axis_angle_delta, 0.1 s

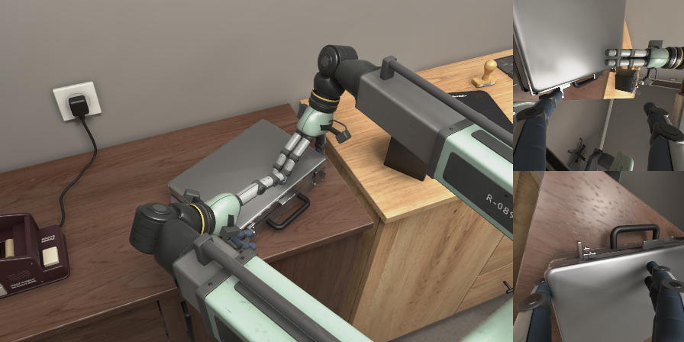R 620 -128 56, -7 33 -94, -18 92 34, 126, tips 0 -70 148, 12 75 146, -12 75 146. L 522 44 119, 10 -85 -52, 7 -52 85, 125, tips 0 75 146, 12 -61 151, -12 -74 147. Camera 71 369 797, 57 -40 -72, -56 -83 1

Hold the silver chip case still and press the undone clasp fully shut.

right position: 0.3 -1.4 1.2; rotation: 0.40 0.07 -0.91 0.1; gripper: 11.5; thumb: 0.0 1.2 0.4; index: 0.0 -0.2 0.1; middle: 0.0 -0.2 0.1
left position: -0.8 2.2 0.5; rotation: -0.86 -0.41 -0.30 1.6; gripper: 11.2; thumb: 0.0 0.0 0.0; index: 0.0 2.6 0.3
